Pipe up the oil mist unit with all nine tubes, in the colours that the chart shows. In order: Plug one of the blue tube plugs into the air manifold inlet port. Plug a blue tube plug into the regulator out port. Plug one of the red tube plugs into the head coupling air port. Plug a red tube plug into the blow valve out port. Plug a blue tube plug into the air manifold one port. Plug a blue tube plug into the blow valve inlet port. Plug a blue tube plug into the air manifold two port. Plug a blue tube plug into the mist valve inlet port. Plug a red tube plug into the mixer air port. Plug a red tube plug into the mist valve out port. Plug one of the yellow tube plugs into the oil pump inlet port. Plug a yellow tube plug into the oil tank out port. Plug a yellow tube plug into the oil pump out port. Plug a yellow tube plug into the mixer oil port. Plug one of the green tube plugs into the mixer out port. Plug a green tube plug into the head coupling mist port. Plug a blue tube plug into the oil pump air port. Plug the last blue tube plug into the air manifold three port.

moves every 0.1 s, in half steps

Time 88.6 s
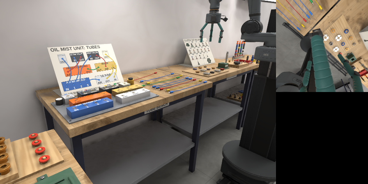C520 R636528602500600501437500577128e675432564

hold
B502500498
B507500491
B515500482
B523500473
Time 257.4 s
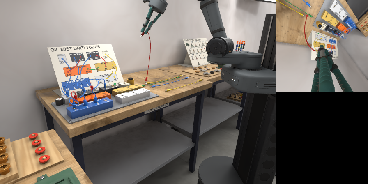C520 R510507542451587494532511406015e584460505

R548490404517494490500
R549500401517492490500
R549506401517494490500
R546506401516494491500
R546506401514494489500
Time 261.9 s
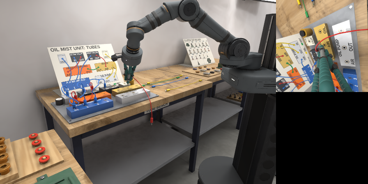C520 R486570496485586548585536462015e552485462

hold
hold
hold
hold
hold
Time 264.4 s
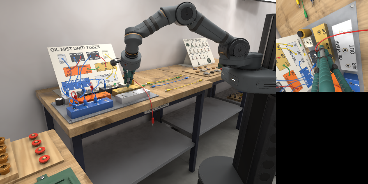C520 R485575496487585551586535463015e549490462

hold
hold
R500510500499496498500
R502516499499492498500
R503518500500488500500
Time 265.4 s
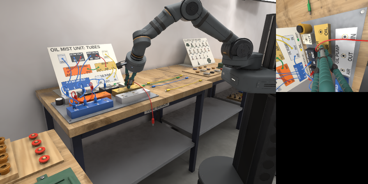C520 R486577496475584547592536484015e554485461

R504520502498482497500
R503520500496488495500
R503520500496494495500
hold
hold
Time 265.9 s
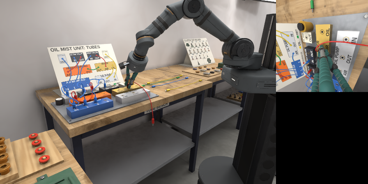C520 R487577496472584546593536492015e556483462

R501508502
R500496503
R500494503
hold
hold
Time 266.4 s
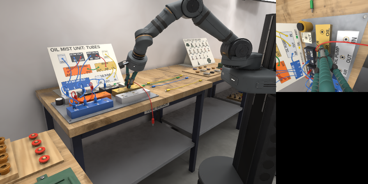C520 R486577496473586544594534491015e556482463

R501494502501500502510
R501494502501500502508
hold
hold
R502488493500500500509
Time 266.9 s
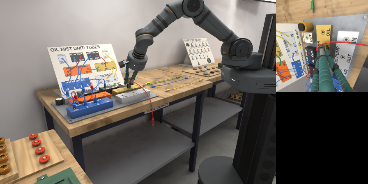C520 R487576497473585544593535491023e557482463

R510464480
R525446464500498500522
R544440452500494497500
R561448445499490496500
R573464441498484494500
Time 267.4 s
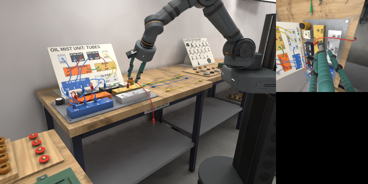C520 R495564487471586542594534495045e568472458

R581480442497482492500
R585488439496480491500
R587494440496480491500
R587498440496478491500
R586508441494480489500
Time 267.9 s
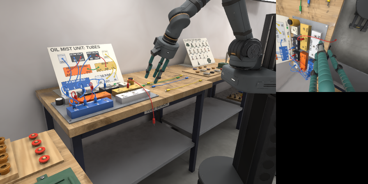C520 R518560470469589533595529513045e589461453

R583524443494482489500
R575546447493486488500
R564566455493488488500
R546584468493494488500
R530598483493500490500
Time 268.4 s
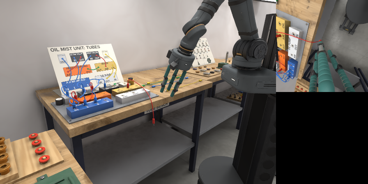C520 R536574458473593525595521524045e594461448

R516604491494502492500
R508604494494504492500
R505600496494506492500
R502596499495504494500
R500584500496504495500
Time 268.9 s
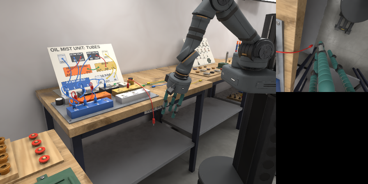C520 R538604456483596521597514519045e577478444

R500566500496504498500
R500542500497502500500
R500518500
hold
hold
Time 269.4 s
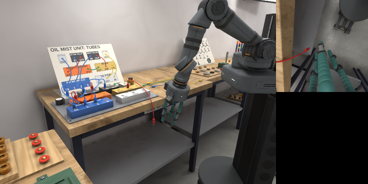C520 R538612456484597520598513517045e573486444

hold
hold
hold
R497498500
hold
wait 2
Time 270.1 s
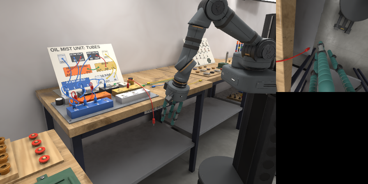C520 R538611456483597520598513517045e573486444

R474506502500500500509
R448510504500500503500
R434516515
R436514521498500501493
R450510527498500501500
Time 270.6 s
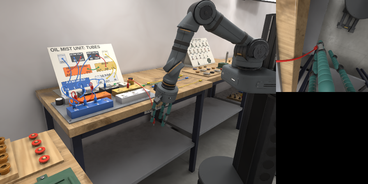C520 R524614460483596520598514517049e563490446

R468506527
R485502516
hold
hold
R500498500501500502487
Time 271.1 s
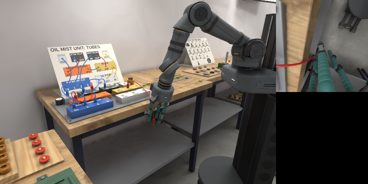C520 R521615463482596520597514517045e560491450

hold
R500500500500500500500
hold
hold
hold
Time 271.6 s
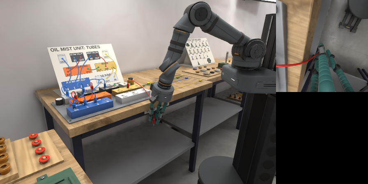C520 R521615463482596520597515517032e560491450

R502500499500500500488
hold
hold
hold
hold
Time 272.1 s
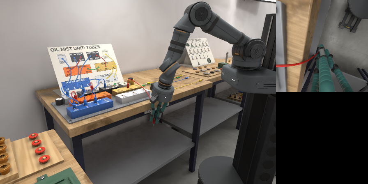C520 R521615463482596520597515517020e560491450

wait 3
R499500498
R500500497500500500480
hold
R500502500
hold
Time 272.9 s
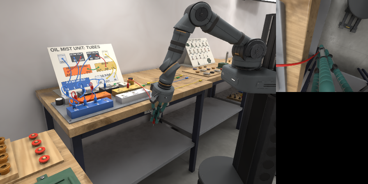C520 R521615462482596520597515517016e560491449

hold
hold
hold
hold
R500498500
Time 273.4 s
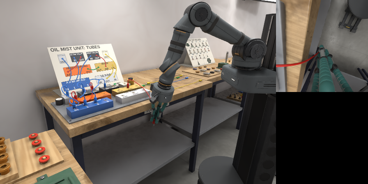C520 R521615462482596520597515517015e560491449

hold
hold
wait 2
R503472490
R506440481
R503414480
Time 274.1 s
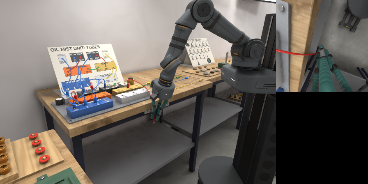C520 R521609460481596520597515517015e563485448

R496404485500498500500
R485398496
R475396506502496499500
R466398515502494499500
R461402521502494499500
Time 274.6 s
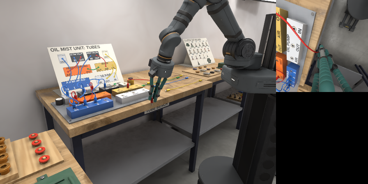C520 R517581460480596520597516521015e572469453

R458402524502496499500
R455402526503494500500
R455404526501494502500
R455402526501494502500
R456402528503494500500
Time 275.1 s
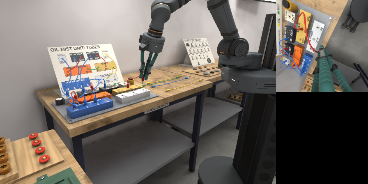C520 R506555466479596520595516526015e576463461

R456402528503494500500
R454404532504494502500
R453408537504494502500
R452420553504494502500
R452438573502492503500
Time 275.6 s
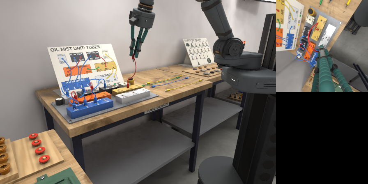C520 R496532474477595522594516531015e570465467

R455468591501492502500
R459494598501494502500
R455528591504494502500
R452552576505492504500
R447572552
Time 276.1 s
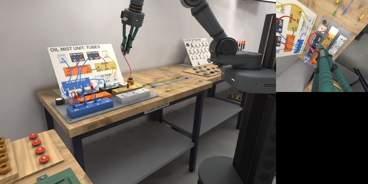C520 R484530497475594522592516537015e560470480

R445584533502494503500
R444594522502494503500
R446596515502496503500
R451594511501496504500
R459590508
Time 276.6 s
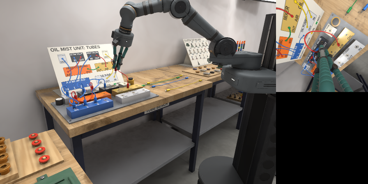C520 R470554505473593523590516542015e547483484

R472576509
R479558506
R490532503
hold
hold
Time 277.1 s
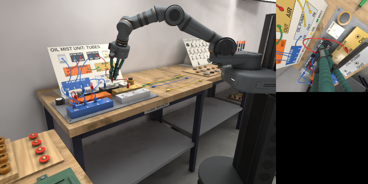C520 R464569507471593523589517543015e543489485

hold
hold
hold
R502512499
R503522498
R502524499
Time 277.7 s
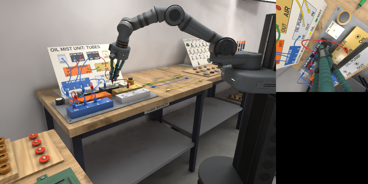C520 R464571507471593523589517543015e543490485

R500516500
R500514503
R500512503
R500510500
R500510500
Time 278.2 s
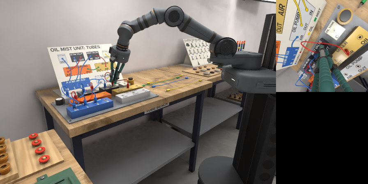C520 R464574507471593523589517543015e542491485

hold
hold
hold
R501512502502496499500
R501518502502492499500
R501518502500488500500
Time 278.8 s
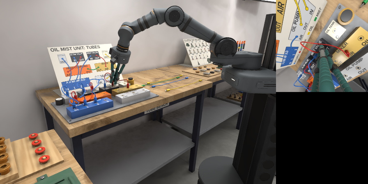C520 R464576507470593523587517545015e542491484

R502520503499484498500
R504522502499480496500
R504524502499478496500
R504526502499476496500
R504522502499478496500
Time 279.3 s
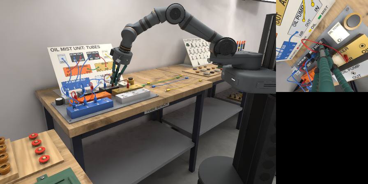C520 R464577507466592517579518559015e544488488

R504522502499482496500
R503524500499486496500
hold
R503524500501498494500
hold
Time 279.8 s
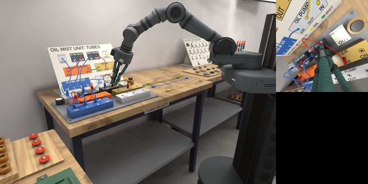C520 R465577507463592513571518568015e545487490

hold
R501510502
R498498501
R498496501
hold
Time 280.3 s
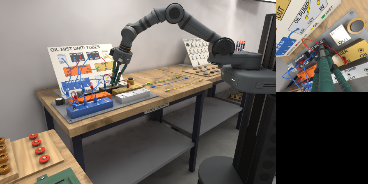C520 R464577507466593513571517568015e544487490

R501496502
hold
hold
R501496502500500500510
R501496502500500500508
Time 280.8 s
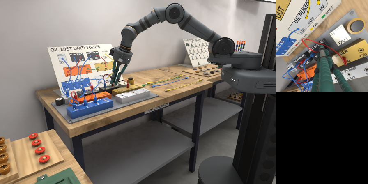C520 R464577507466593512571517568016e544487490

hold
hold
R500498497500500500505
R511472494
R522444493
